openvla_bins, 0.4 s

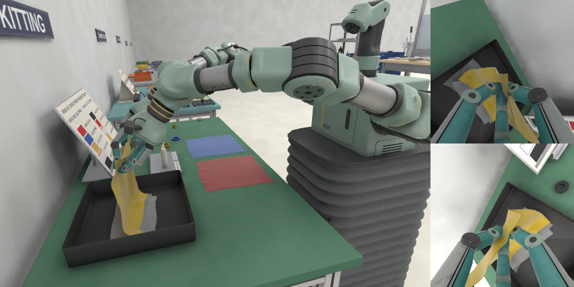R -262 -3 777, -60 79 15, 77 51 38, 0, tips 0 -7 148, 5 6 148, -7 7 149. L -225 54 627, -60 79 15, -77 -51 -39, 0, tips 0 9 147, 6 -3 148, -5 -4 147. Base. Camera 481, -5 -93 -37

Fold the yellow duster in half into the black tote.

114 143 131 126 125 136 35 128 128 128 128 128 128 128 128 128 114 143 131 126 125 136 29 128 128 128 128 128 128 128 128 128 128 128 128
